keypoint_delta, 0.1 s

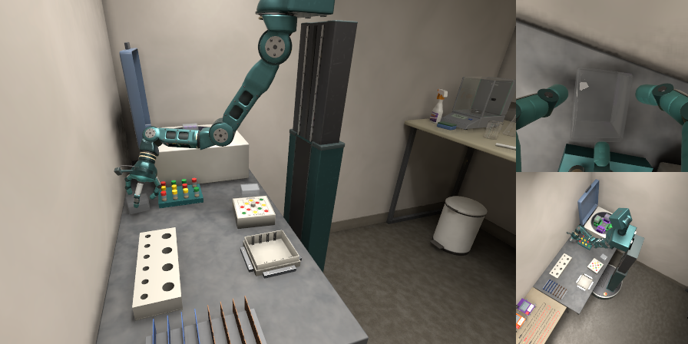R -446 560 945, -30 95 1, -12 -5 99, 79, tips 0 -48 153, 41 24 152, -41 24 152. Base. Camera 610, 1 42 91, 100 -3 0

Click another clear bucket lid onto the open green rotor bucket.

R497511500499500505500500496t500502500i499500501m501500501 B500500500
